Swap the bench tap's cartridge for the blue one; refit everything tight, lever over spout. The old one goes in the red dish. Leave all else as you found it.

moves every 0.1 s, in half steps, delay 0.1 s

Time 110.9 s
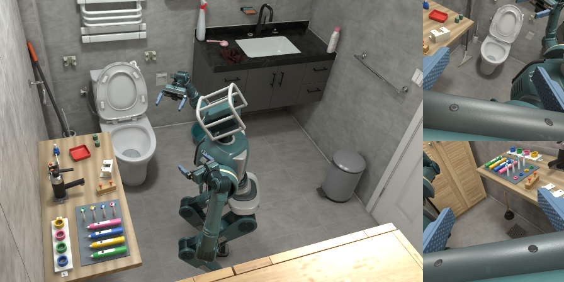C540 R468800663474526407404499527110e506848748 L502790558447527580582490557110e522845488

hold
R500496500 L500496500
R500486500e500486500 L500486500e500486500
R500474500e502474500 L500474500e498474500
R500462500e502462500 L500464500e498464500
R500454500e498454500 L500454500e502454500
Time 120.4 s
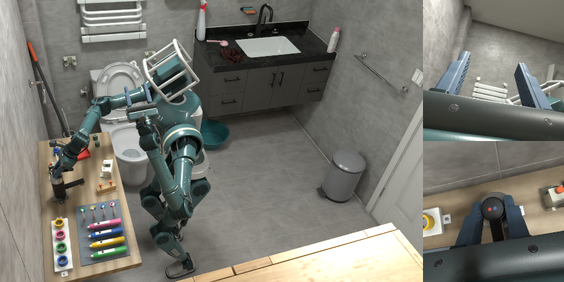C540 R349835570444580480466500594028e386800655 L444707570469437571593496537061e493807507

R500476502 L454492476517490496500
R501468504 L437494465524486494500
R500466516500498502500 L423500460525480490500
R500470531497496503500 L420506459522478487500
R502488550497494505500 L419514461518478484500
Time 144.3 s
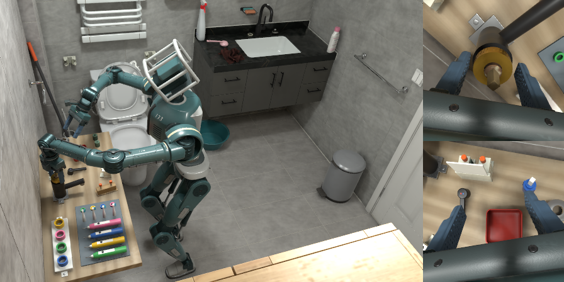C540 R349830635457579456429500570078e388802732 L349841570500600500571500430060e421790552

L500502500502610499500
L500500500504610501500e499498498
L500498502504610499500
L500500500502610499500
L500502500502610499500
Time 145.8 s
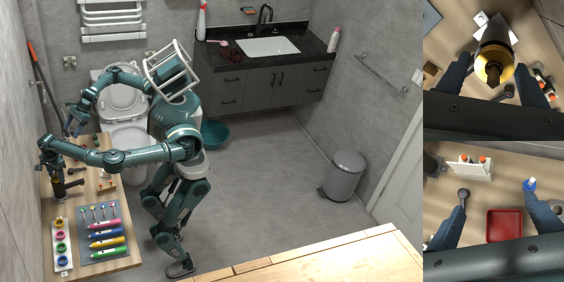C540 R349830635457579456429501570078e388802732 L349841570500600500424500565057e421791552

L500500500500524500460
L500500500500506500460
L500500500500500500490
L500500500500498500490
L500500500500500500490
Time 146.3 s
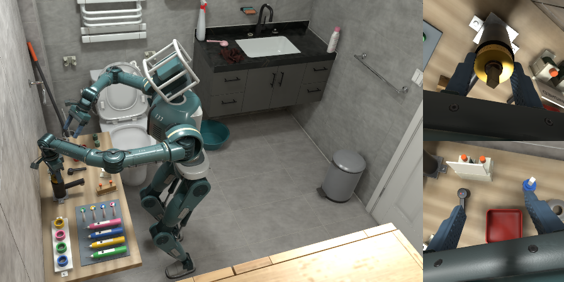C540 R349830635457579456429500570078e388802732 L349841570500600500431500572046e421791552

L500500500500500500500
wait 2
L500500500498458500500
L500500500498414501500
L500500500496396501500
L502500500496392499500e500494502
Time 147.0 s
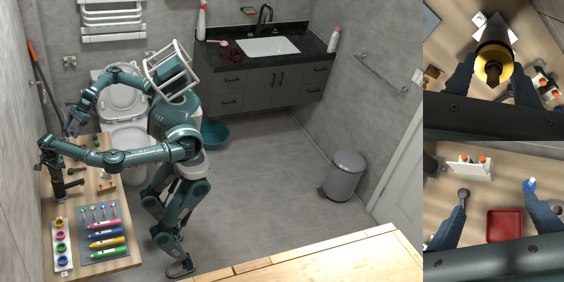C540 R349830635457579456429501570078e388802732 L349841570500600501408499539046e421792551

L502500500496390499500
L502500500496390499500
L502500500496390499500
L504500501496388499500e498496501
L504500501496390499500
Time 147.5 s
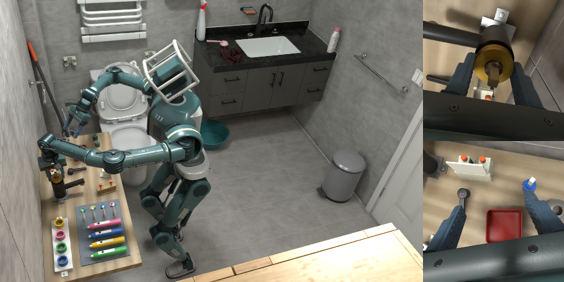C540 R349830635457579456429501570078e388802731 L348841570499600501420500440046e421791551

L504500501496390499500
L506500501496390499500
L506500501494390499500e502492500
L506500501494390499500
L505500503494390499500
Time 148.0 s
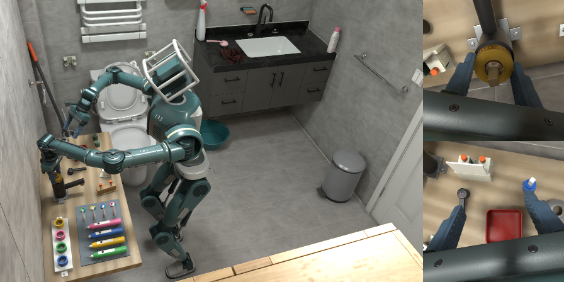C540 R349830635457579456429501570078e388802731 L348841570499600501511501401046e422790551

L505500503495390497500
L505500503495390497500
L505500505495390497500e499496504
L505500505495390497500
L505500505495392497500
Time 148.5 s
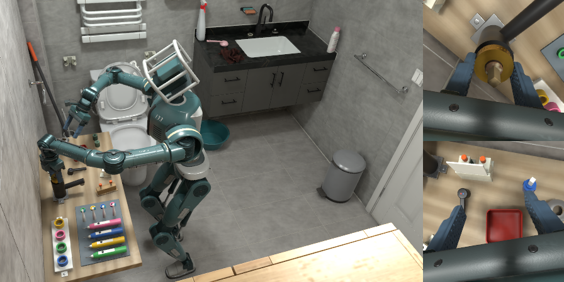C540 R349830635457579456429500570078e388801732 L348841570498600501592502460046e422790550

L505500505495390495500e498496510
L503500505497390495500
L502500507497390495500
L502500507497394497500
L502500507499404498500e499492506
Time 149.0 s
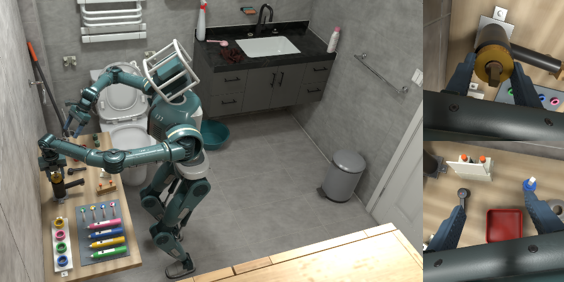C540 R349830635457579456429500570078e388802732 L349841570499600500581501558046e422790551

L501500504500442498500
L501500504500480498514
hold
hold
hold
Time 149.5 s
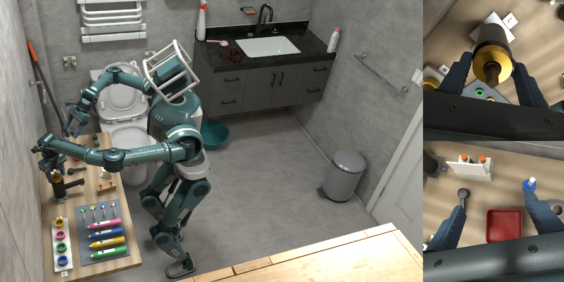C540 R349830635457579456429501570078e388802732 L349840570500600500555500583060e421789552

hold
hold
L500500500500532500500
L500500500502564500500
L500500500502588500500
L500500500502602499500
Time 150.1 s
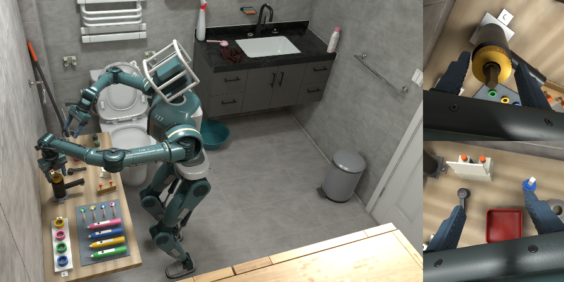C540 R349830635457579456429500570078e388802731 L349841570500600500585500553060e421790551

L500500500502608499500
L500500500504610499500e500496500
L500500500504612499500
L500500500504610501500
L500502500502610499500
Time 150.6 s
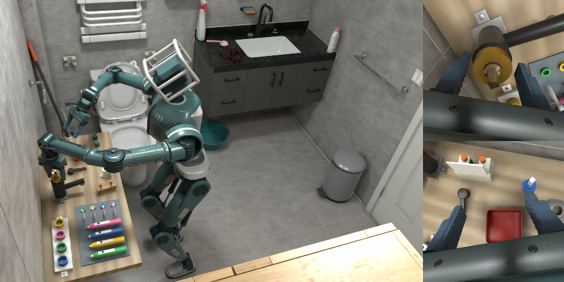C540 R349830635457579456429500570078e388802732 L349841570500600500589500455060e421790551

L500500500502610499500
L500500502504610499500e500496502
L500500500504612499500
L500500500502610500500
L500500500502610500500
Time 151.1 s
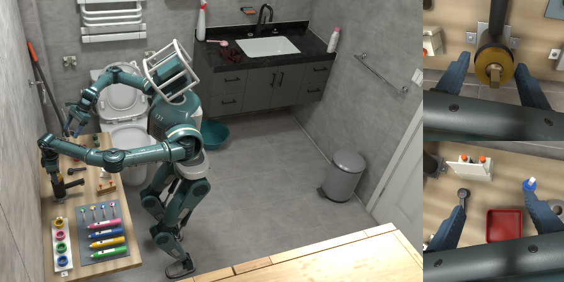C540 R349830635457579456429500570078e388802732 L349841570500600500506500400060e421791552

L500500498504610499500e500496500
L500500500504610499500
L500500500502612499500
L500500500502610499500
L500500502504610499500
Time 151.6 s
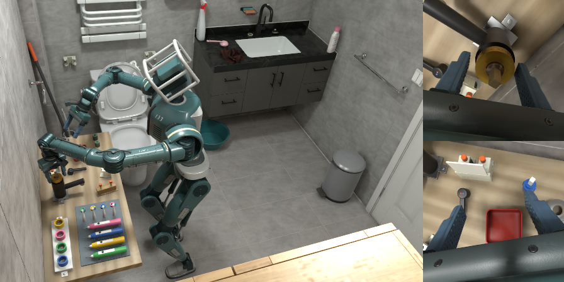C540 R349830635457579456429501570078e388802732 L349841570500600500417500445060e421791552

L500500500504610501500e499498498
L500500500502610500500
L500500498502608500500
L500500500504596499500
L500500500502576499460
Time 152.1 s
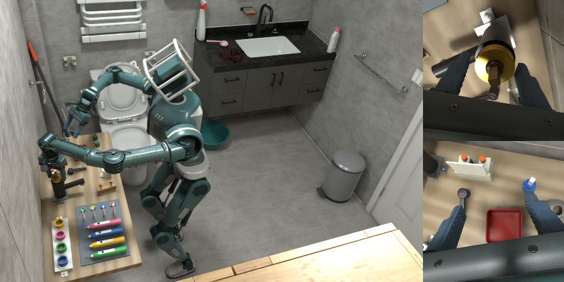C540 R349830635457579456429500570078e388802732 L349841570500600500408500540060e421791551

L500500502500546500460e500496502
L500500500500520500460
L500498500500504500460
L500500500500500500490
L500500500500500500490
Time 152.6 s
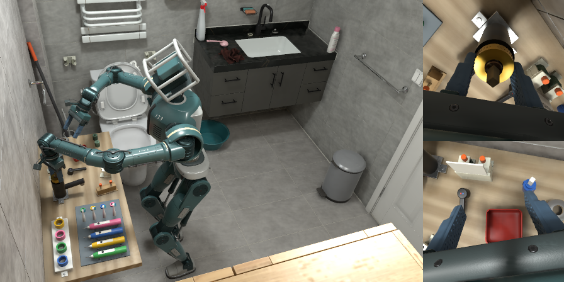C540 R349830635457579456429500570078e388802732 L349841570500600500419500559046e421791552

L500500500500500500490
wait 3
L500498500500468500500
L500498500498432501500
L500496498498408501500e499496498
L500496498498398501500
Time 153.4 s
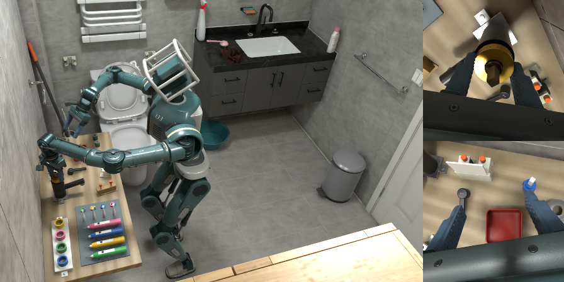C540 R349830635457579456429501570078e388801732 L349841570500600500404500529046e421791551

L500496498496390501500
Re500500502 L502494499496388499500e500492502
L502494499496390499500
L504492499496392499500
L504492499494390499500
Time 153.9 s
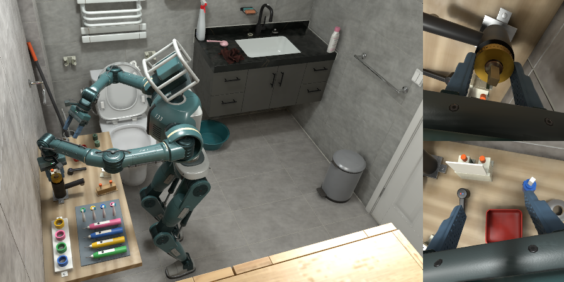C540 R349830635457579456429501570078e388801732 L348841570500600501425500433046e421791552

L506492500494388499500e502490500
L506492500494390499500
L508492502496390499500
L508492502494388499500
L507492504494390499500
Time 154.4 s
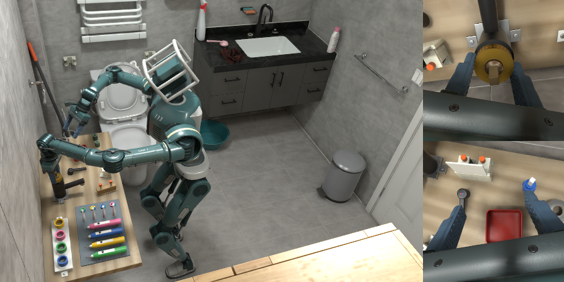C540 R349830635457579456429501570078e388801732 L348840570499600501520501402046e421790551

L507492504494390499500e500490502
L507492506494390499500
L507492506495390497500
L505492505495392497500
L505492505495390497500e498494508
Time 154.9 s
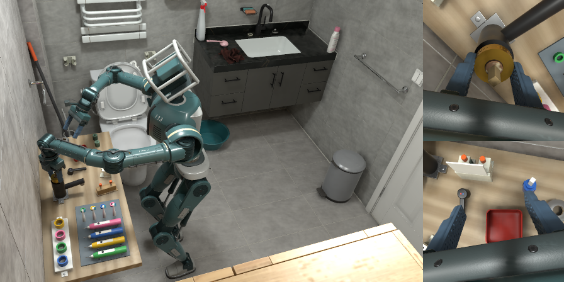C540 R349830635457579456429500570078e388801732 L348840569499600501595501468046e422790551

L504492507497390497500e496490507
L502492507497390497500e498492510
L502492507497392497500e498496510
L500494506498404500500e497494505
L501498504500422500500
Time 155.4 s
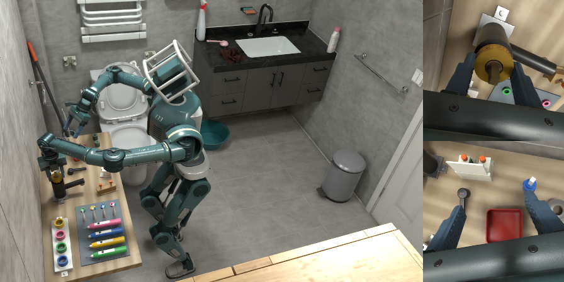C540 R349830635457579456429500570078e388801732 L349839570500600499576500565046e421789552

L501500504500456500500
hold
L499500504500498500500
hold
hold
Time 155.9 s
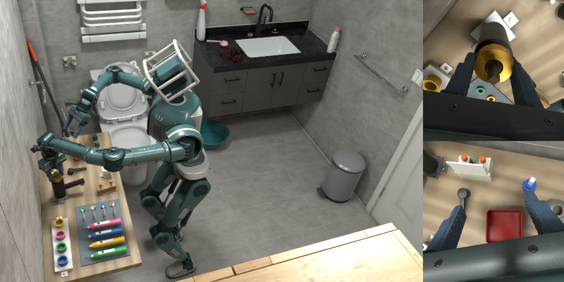C540 R349830635457579456429500570078e388801732 L349839570500600500555500584046e421789552

L501496504
L499490504
L499478504
R500500498502500500460 L500466502
R503498486502502500460 L500454498
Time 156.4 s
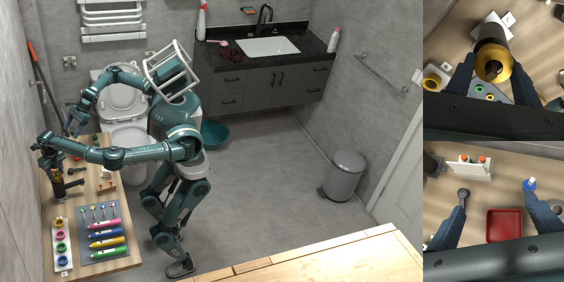C540 R349830635457579456429500570077e387801731 L349835571500600500555500583046e421787552

R505494470500506500460 L503446495501502502500
R510488451500510500468 L514450487507504506500
R515484432500514500500 L525460475510506511500
R519480416500516500500 L538476462515508516500
R522478413500518502500 L549488454520512519500
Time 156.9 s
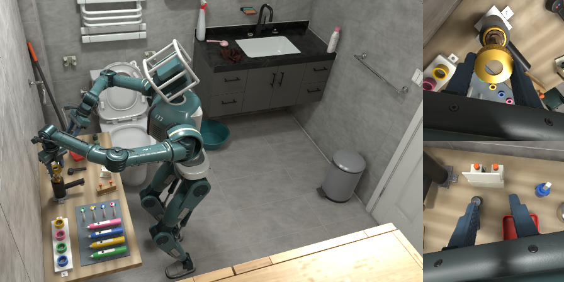C540 R352827620453579461436500577036e380801715 L354823566492599507559499581046e429783540

R522478413500520502500 L556498450522512520500e587518398
R520480414500518500500 L558502451520512519500
R518480414500518500500 L558504451519512521500
R518484412498518500500 L558506451521512522500
R517486409498518501500 L558504451521512522500
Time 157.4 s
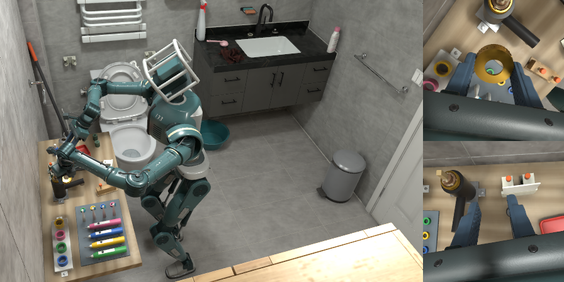C540 R357821596447579470451500587036e377796685 L370824552474593527568498573046e454790516

R513492408500518502500 L558504451521512522500
R503502414500518500500 L555504452520512519500
R494512424500516500500 L551504455518512517500
R489518446500512502500 L539502467515510514500
R489516468500506502500 L526500480510506511500
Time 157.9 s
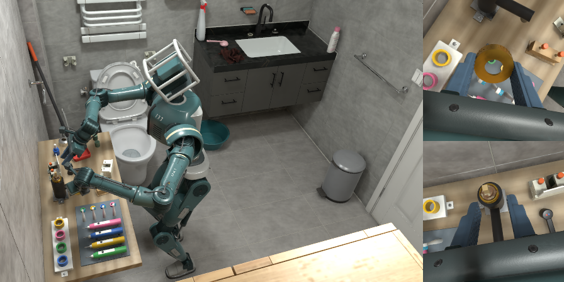C540 R358823575442579479465499594036e383794660 L384825539462580546576500565046e478796508

R492510490498502500500
L502500499
R498500501500500500500
R500500500
R500502498
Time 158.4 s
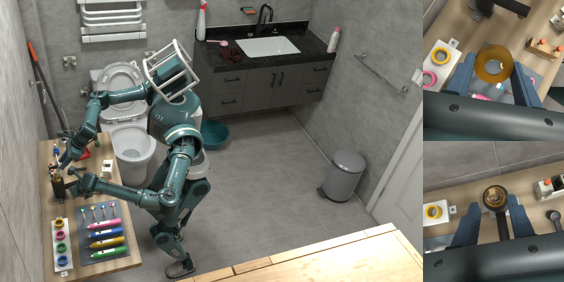C540 R357824573442579480466500594036e384794658 L385825538461579547577500564046e480797507

R496506499
R490514498
R485524494
R480530491
R475532492
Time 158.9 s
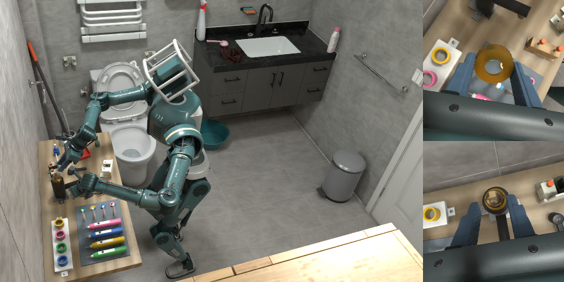C540 R354829572442579480466500594036e384796658 L385825538461579547577500564046e480797507

R477532492
R481528493
R485522494500500500464
R491514496
R495508497
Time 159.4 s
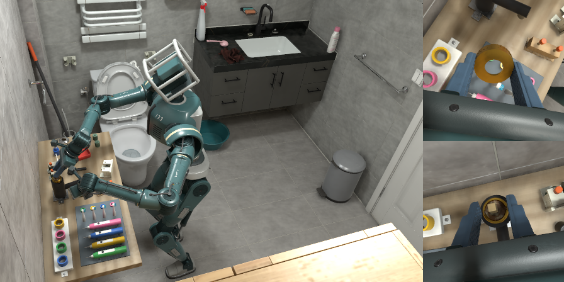C540 R349835570442579480467500594025e385799656 L385825538461579547577500564046e480797507

hold
hold
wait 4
R500494502
R500486502
R500472502
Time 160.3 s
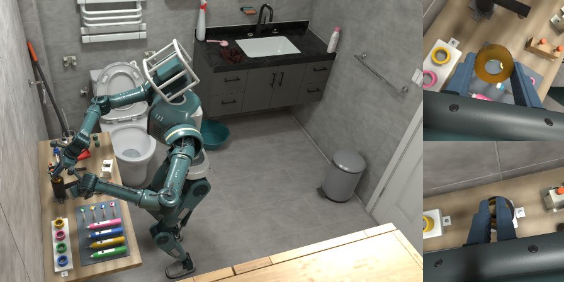C540 R348836570442579480466500594009e385799656 L385825538461579547577500564046e480797507

R501452504
R502432515
R504424532
R505434563
R510462585
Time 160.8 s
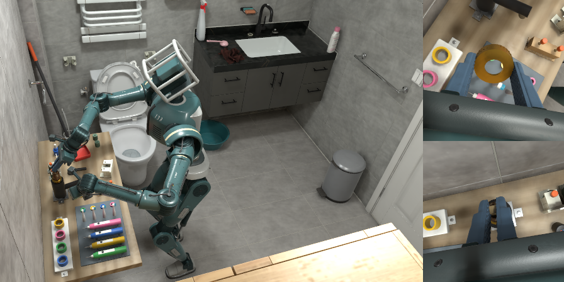C540 R349824574442579479466500594009e382793662 L385825538461579547577500564046e480797507

R506486592 L498502500
R507496597
R510504599
R510508599
R508514599
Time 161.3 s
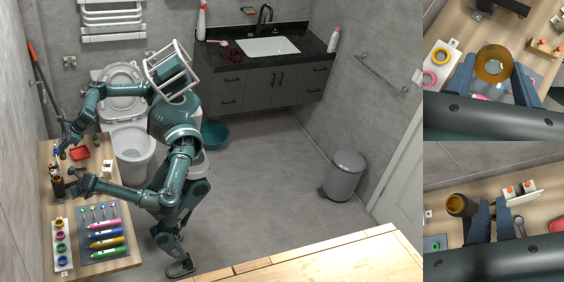C540 R351821600442579479466500594009e376795687 L385825538461579547577500564046e480797507

R508518599
R508526599
R509532597
R508542591
R506550582
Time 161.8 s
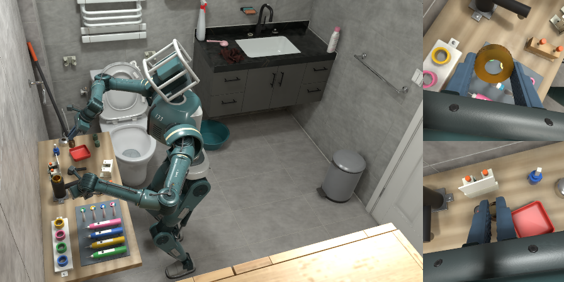C540 R353828627442579479466500594009e380801714 L385825538461579547577500564046e480797507

R506560567
R505566553500500498500
R504556532
R502538515
R500518506e504500507
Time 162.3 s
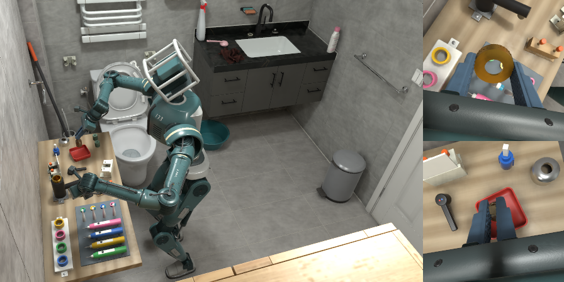C540 R355843642442579480467500594009e387807728 L385825538461579547577500564046e480797507

hold
hold
hold
R500508500
R500518500
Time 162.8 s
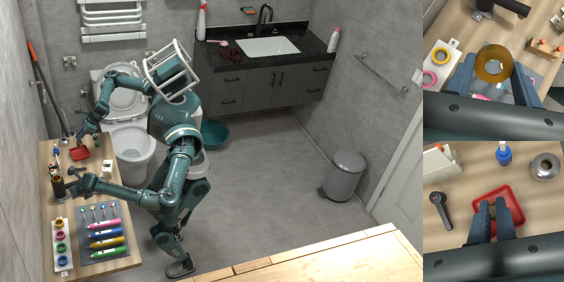C540 R355845642442579480467500594009e387807728 L385825538461579547577500564046e480797507

R500530500
R500538500
R500540500
R500538500
R502530499
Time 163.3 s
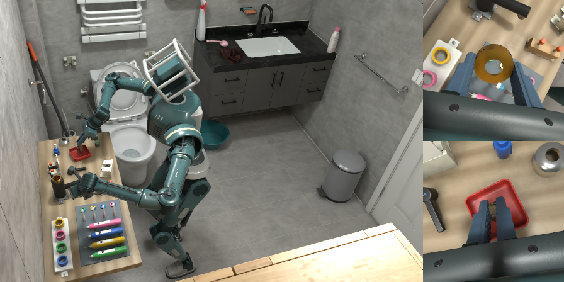C540 R354855642442579480467500594009e388811728 L385825538461579547577500564046e480797507

R502520500
R500512500
R500512500
hold
hold
R500506502
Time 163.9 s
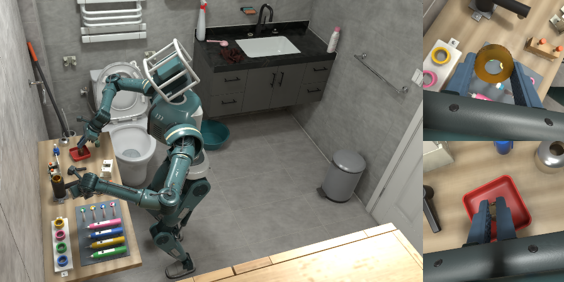C540 R355857642442579480467500594009e388813728 L385825538461579547577500564046e480797507

R500502500500500498527
hold
hold
hold
hold
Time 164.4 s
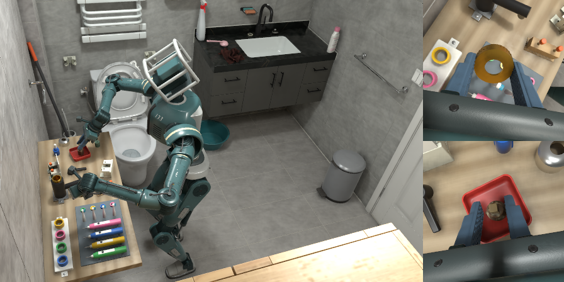C540 R355857642442579480467500594036e388813728 L385825538461579547577500564046e480797507

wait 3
R500498500
R503492503
R509484504
R521468507
R524452510500504500500e496476507
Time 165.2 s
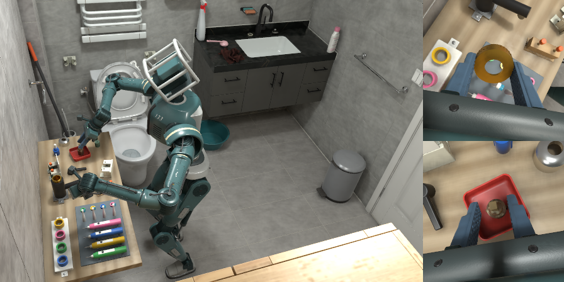C540 R357853643442579480467500594036e388811729 L385825538461579547577500564046e480797507

R508444510500510500500
R482446506500514500500
R447462499500518500500
R419480492500520500500
R410500490500522500500
